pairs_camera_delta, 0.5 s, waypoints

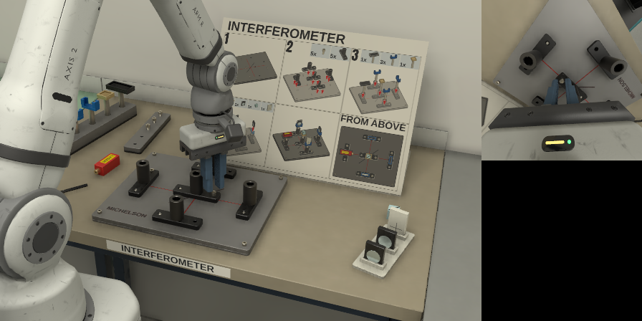R -50 41 1169, -1 87 50, -86 25 -45, 14. Base. Camera 670, 1 -87 -50

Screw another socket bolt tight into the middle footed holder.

position x=+0 y=+6 z=+4 rotation rx=+0.8 ry=-57.1 rz=-32.9 | base forward=+0 left=+0 turn_left=+0.0
